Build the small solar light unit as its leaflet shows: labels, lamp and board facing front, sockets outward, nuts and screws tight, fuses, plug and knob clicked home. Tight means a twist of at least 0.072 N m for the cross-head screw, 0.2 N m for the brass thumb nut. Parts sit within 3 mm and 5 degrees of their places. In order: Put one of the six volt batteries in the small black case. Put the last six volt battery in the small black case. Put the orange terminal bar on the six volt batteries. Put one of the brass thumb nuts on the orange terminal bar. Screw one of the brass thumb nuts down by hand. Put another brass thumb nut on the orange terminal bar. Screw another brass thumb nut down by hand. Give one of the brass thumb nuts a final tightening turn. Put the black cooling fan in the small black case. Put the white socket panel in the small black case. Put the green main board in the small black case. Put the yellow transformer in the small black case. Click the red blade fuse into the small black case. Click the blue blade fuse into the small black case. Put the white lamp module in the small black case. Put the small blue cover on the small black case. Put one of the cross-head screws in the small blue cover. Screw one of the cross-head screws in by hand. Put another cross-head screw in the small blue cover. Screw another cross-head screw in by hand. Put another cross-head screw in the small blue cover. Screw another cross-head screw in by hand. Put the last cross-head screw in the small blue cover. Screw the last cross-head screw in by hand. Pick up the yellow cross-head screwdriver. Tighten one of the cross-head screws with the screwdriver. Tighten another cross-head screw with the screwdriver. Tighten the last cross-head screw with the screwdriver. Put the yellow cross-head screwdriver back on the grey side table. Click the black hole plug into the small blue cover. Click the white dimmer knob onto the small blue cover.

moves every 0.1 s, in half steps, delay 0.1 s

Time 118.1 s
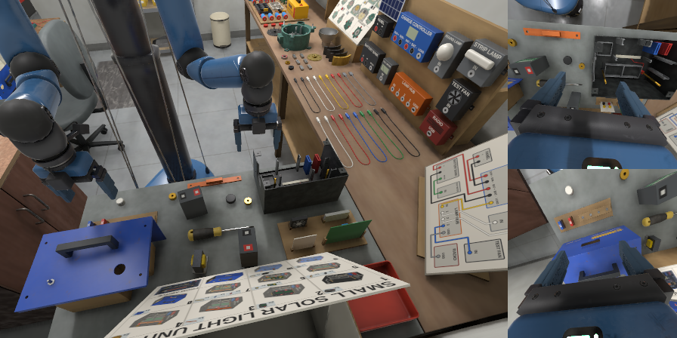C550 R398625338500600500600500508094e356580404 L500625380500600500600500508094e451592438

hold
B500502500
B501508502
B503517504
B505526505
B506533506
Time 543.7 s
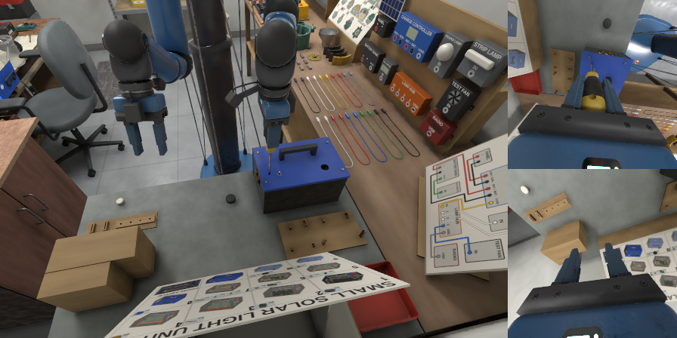C550 R437604354500593463600500501046e436594442 L508606366500600500474500597033e517562444

L502500504500430500500
L500500503498444499500
L502500501498464499500
L499500502500478500500
hold
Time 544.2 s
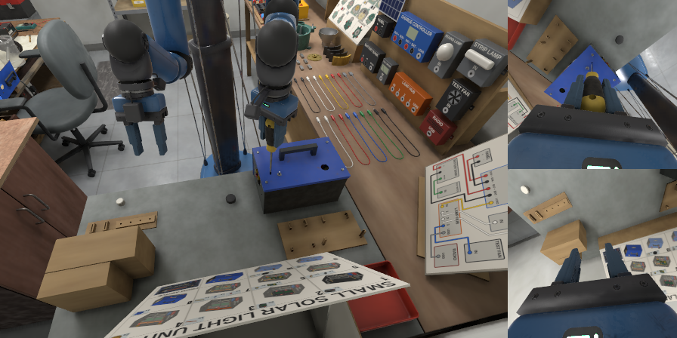C550 R437604354500593463600500501046e436594442 L509606366501600500424501565033e517562445

L500498500
L502498501500500500500
hold
hold
hold
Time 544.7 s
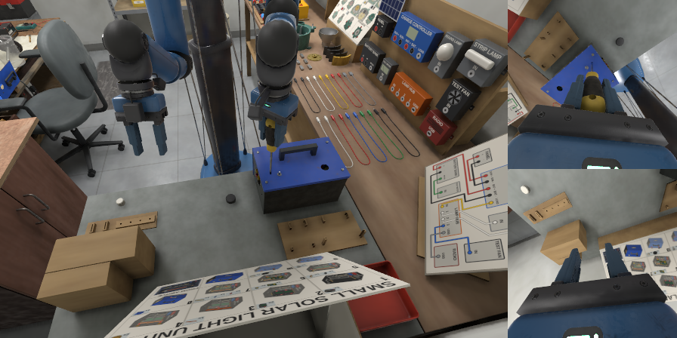C550 R437604354500593463600500501046e436594442 L509606367500600500421500561033e517562445

L494504492
L489510482
L487514481
L490514484
L495514490
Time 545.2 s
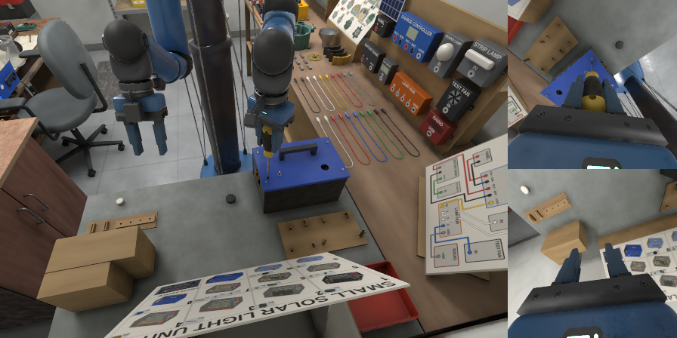C550 R437604354500593463600500501046e436594442 L507608364501600500421500561033e516559442

L498512499499508502500
L500508503500546500500
L500508503500590500500
L502506501500608500500
L502506501500612500500
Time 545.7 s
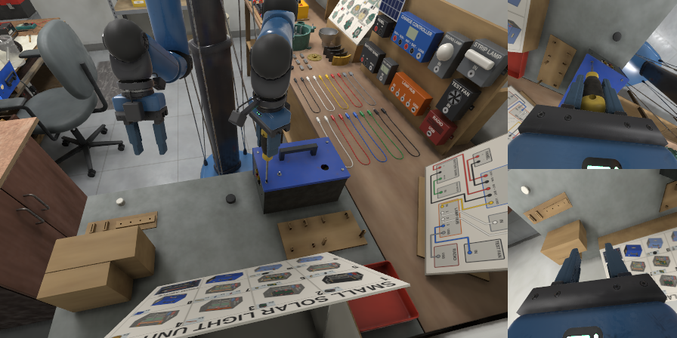C550 R437604354500593463600500501046e436594442 L506610363500600499457501590033e515558442

L502506501501612498500
L502506501501612498500
L502506501500612500500
L503506503500612500500
L503506503500612500500
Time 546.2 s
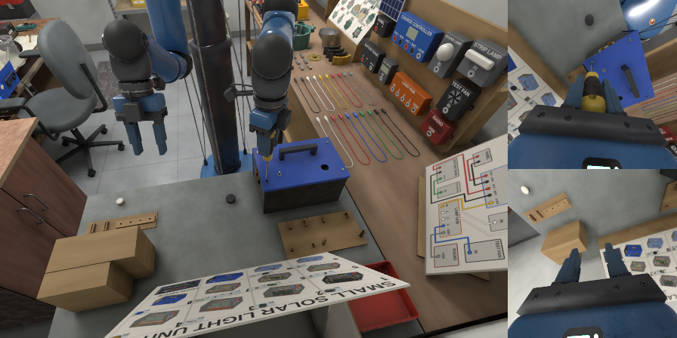C550 R437604354500593463600500501046e436594442 L506610363500600500558500581033e516559442

L502506501500612500500
L502506501501612498500
L502506501501612498500
L502506501501612498500
L502506501501604498500
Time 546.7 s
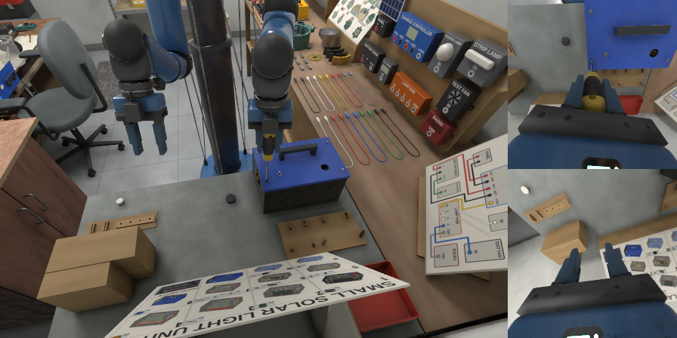C550 R437604354500593463600500501046e436594442 L507610363500600499599500488033e516559442

L502506501502564501500
L502506501502524501500
hold
hold
L500504503501496498500
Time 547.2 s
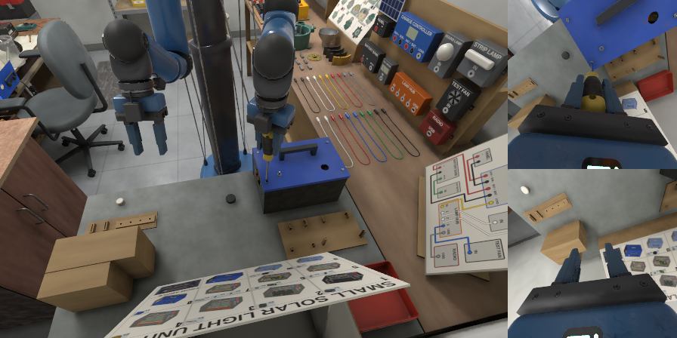C550 R437604354500593463600500501046e436594442 L507610363500600499587500452033e516559442

L500502503501488498500
L502494501
L502486501502496501500
L503474503500494500500
L507466504500488500500
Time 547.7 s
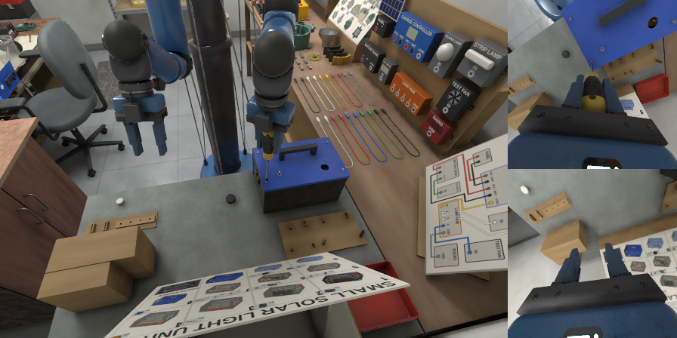C550 R437604354500593463600500501046e436594442 L507608363500600500590500457033e516559442

L518464507500468500500
L532464509500446500500
L545476512500428500500
L554488514500416500500
L558500515500410500500
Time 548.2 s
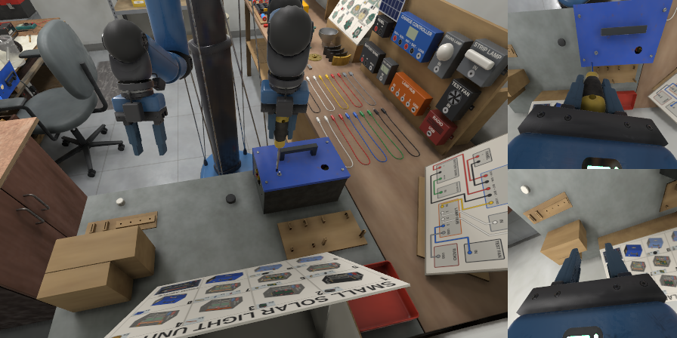C550 R437604354501593463600500501046e436594442 L515600365500600499600500504033e519560443

L556504514500408500500
L555506515500408500500
L555506515500408500500
L555506515500408500500
L555506515500410500500
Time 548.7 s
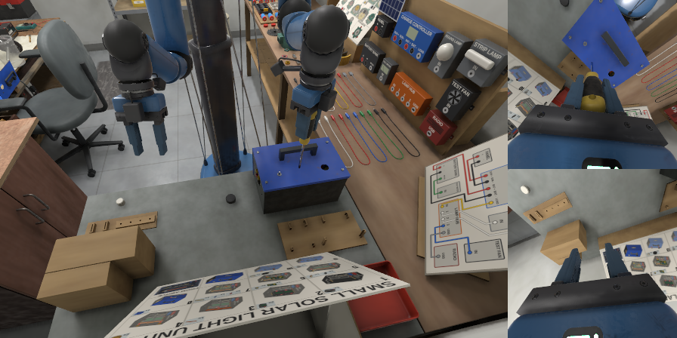C550 R437604354500593463600500501046e436594442 L531601369500600500560500580033e527564446

L557506517500408500500
L557506517500408500500
L555506515500410500500
L555506515500408500500
L555506515500408500500
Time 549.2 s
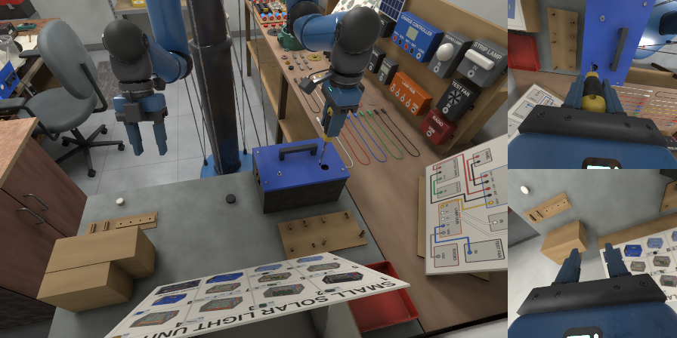C550 R437604354500593463600500501046e436594442 L547604373500600500476500597033e534567449

L554506514500410500500
L552506513500414500500
L549506513500420500500
L541504511498434499500
L529502509500448497500
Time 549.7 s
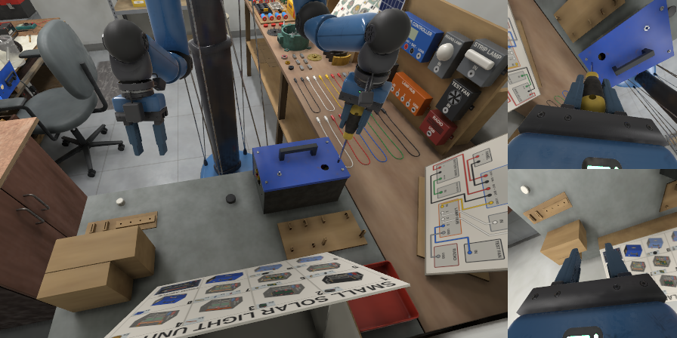C550 R437604354500593463600500501046e436594442 L561606377500600500412500548033e541568451

L519500506501464498500
L510500503500480500500
L504498501
L503498500500498500500
hold
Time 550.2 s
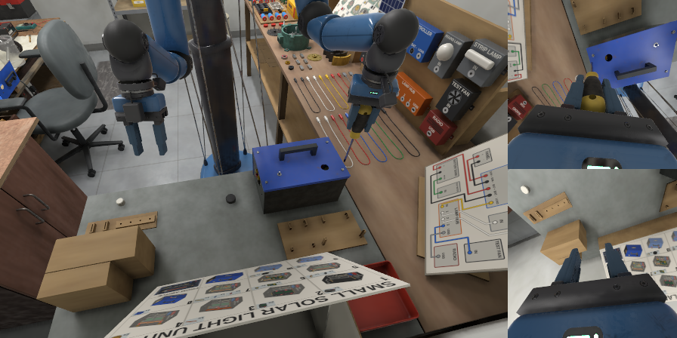C550 R437604354500593463600500501046e436594442 L565606378500600500403501526033e543568452

hold
hold
L497504492
L494510482
L493514481
L495516485
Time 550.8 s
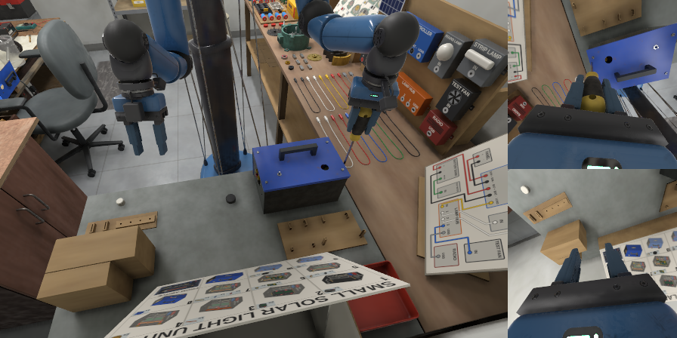C550 R437604354500593463600500501046e436594442 L565607376500600500403500526033e543566451

L497514492
L498512499499508502500
L499506502499546502500
L499504502500590500500
L499504502500608500500
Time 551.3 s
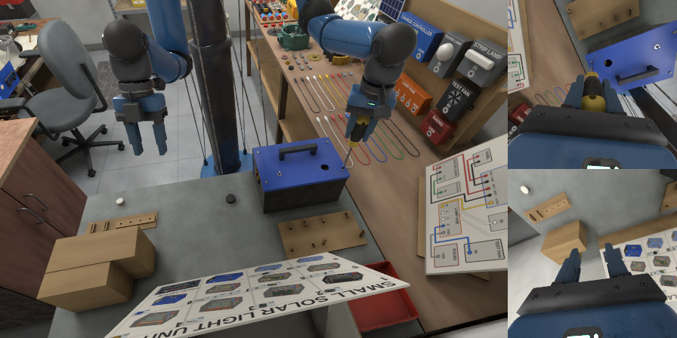C550 R437604354500593463600500501046e436594442 L564610374500600500409500540033e543565449

L499504502500612500500
L500504503500612500500
L500504503500612500500
L500504503500612500500
L500504503500612500500
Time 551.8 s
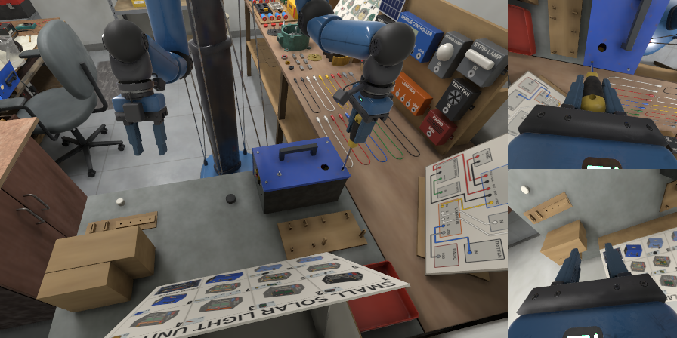C550 R437604354500593463600500501046e436594442 L564610374501600500490500600033e542566450

L502504504502612501500
L502504504502612501500
L500504503500612500500
L502504501501612498500
L502504501503612500500
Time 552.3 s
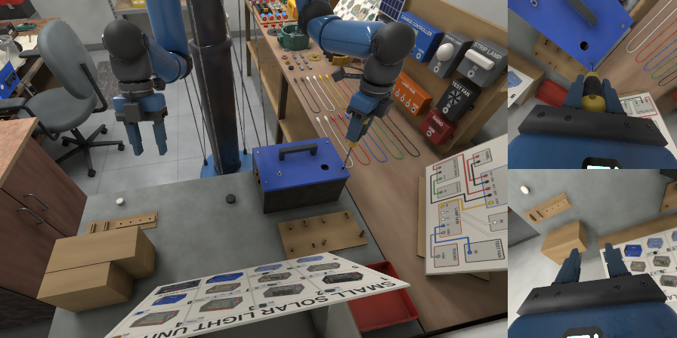C550 R437604354500593463600500501046e436594442 L564610375500600499576500565033e542566451

L503504503502606501500
L503504503500566500500
L500504503501524498500
hold
hold
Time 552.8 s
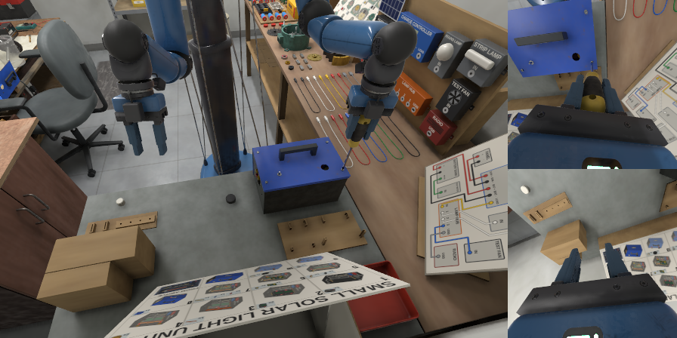C550 R437604354500593463600500501046e436594442 L565610374500600499599500489033e543566450

L502504501501530498500
L502504501503560500500
L502504501503570500500
L502504501500566500500
L502504501500542500500
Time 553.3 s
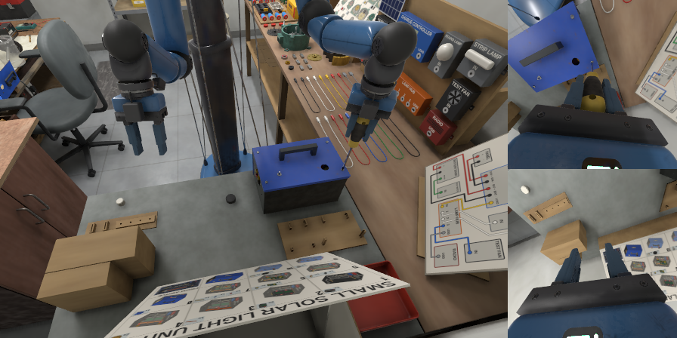C550 R437604354500593463600500501046e436594442 L565610374500600499590500456033e543566450

L502504501501518498500
hold
hold
R517500499500502494500 L502504501501496498500
R538498498500504487500 L500500503501490498500
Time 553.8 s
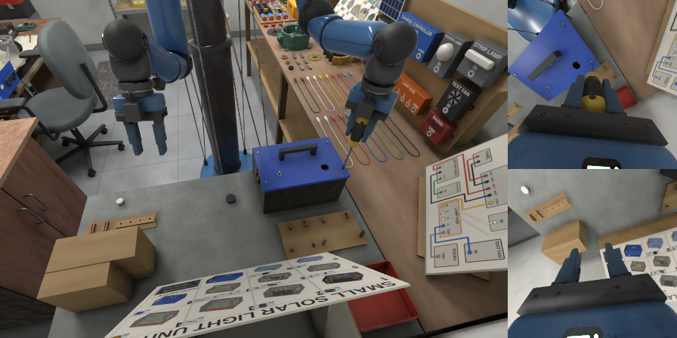C550 R437604354500593463600500501046e436594442 L565610374500600499581500441033e543566450

R567496499501508477500 L502494504500492500500
R595494502503510466500 L503486503
R613492509507512458500 L499474504500500500500
R621488519511514457500 L494466508493504502500
R623484528516514456500 L484468518479512509500
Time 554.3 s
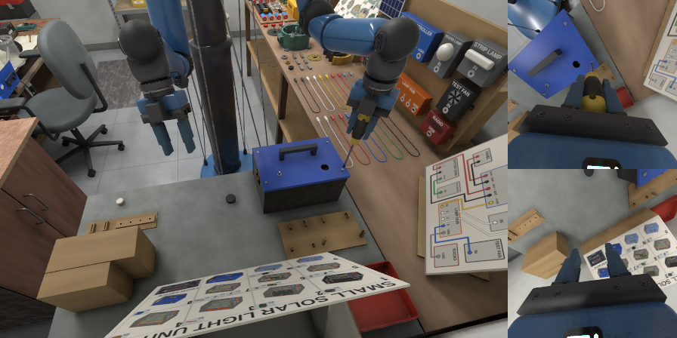C550 R458603354521591464596475492046e437594442 L565607375500600499584499445033e543566450

R619482536520514454500 L474476533466522513500
R608480542525512458500 L465492547450530515500
R599478547525508464500 L458502556440534518500
R598476555530508465500 L457504560436534514500
R602472563535510465500 L455504562431534510500
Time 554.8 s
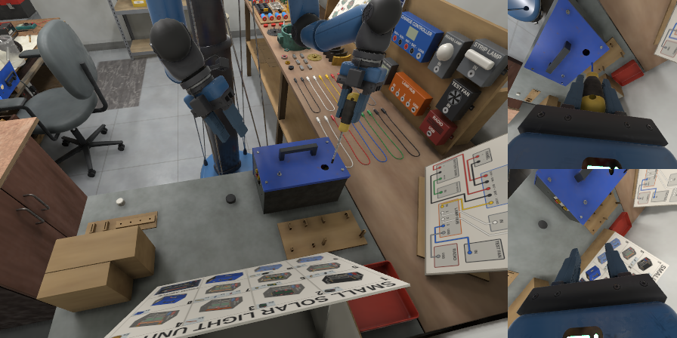C550 R489598364551583477579445472046e439593441 L557603384484592464570485431033e540583473

R599470571541508467500 L459502554437528507500
R596468579547506469500 L468500544448520503500
R591476575546504474500 L477500530462514502500
R584488568541502480500 L484500518476508501500
R575502554530502486500 L494500508489504501500
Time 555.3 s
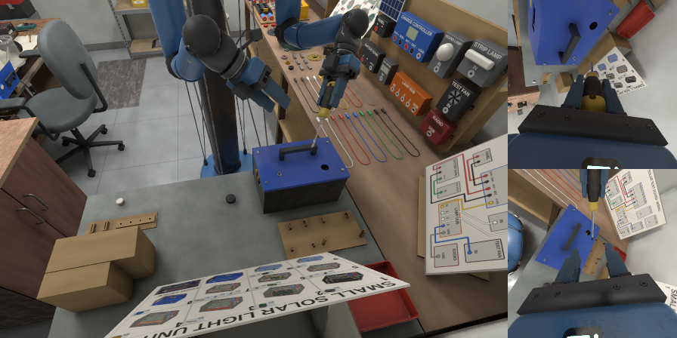C550 R514591382571571500560440446046e442593441 L548603397468564430556453432033e529594505

R564518536519500493500 L497500503496502502500
R547524522510500495500
R529520512503500497500
R513512506
hold
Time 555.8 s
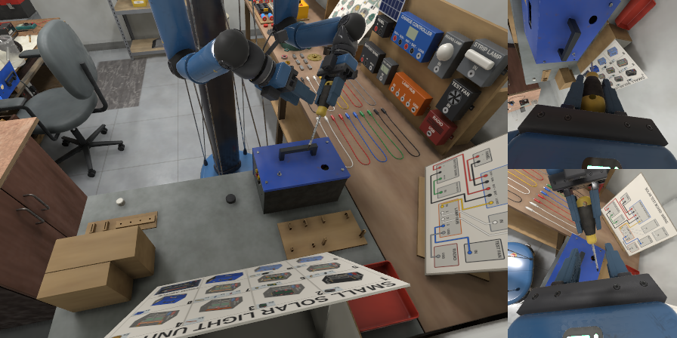C550 R531595392577563513554448434046e443593442 L547603399466557426554447434033e527594508

hold
hold
hold
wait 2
R501500498
hold
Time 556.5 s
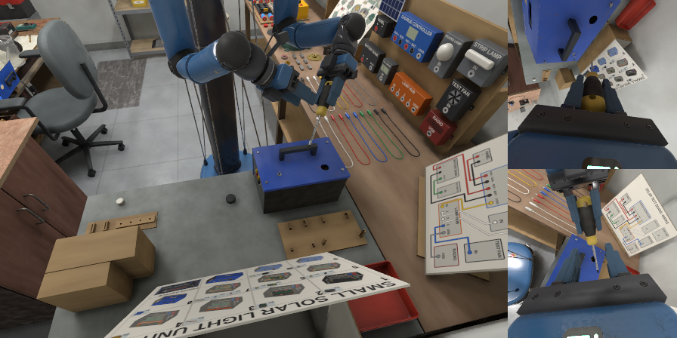C550 R532595393577562513554447434046e443593442 L547603399466557426554447434033e527594508

R500498500
hold
hold
R510510503
R523520504
R532528506
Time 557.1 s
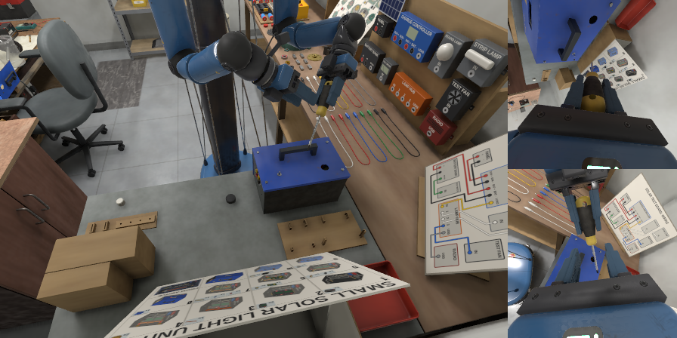C550 R533596393577562513554447434046e443593442 L547603399466557426554447434033e527594508

R538532508
R540534508
R538534508
R529526506
R520516504
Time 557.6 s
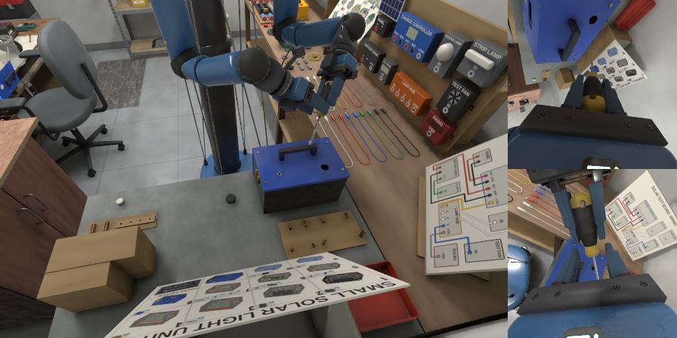C550 R544605395577563513554447434046e445593442 L547603399466557426554447434033e527594508

R509508502
R502502501
hold
R500500500500500500460
R500500500500500500460
R500498500500500500460
